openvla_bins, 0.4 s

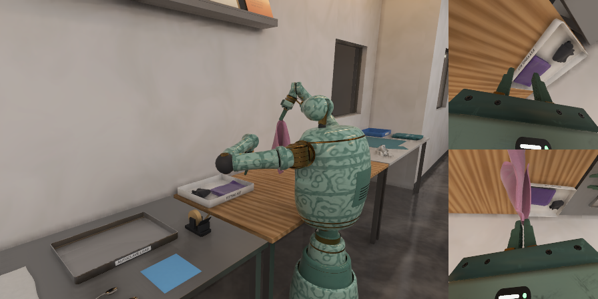R 368 -200 1820, -39 85 35, -41 18 -89, 5. L 101 123 1615, -17 80 57, -88 -39 28, 38. Base. Camera 706, -1 -98 -22

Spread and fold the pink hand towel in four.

128 128 128 128 128 128 16 128 128 128 128 128 128 88 128 128 128
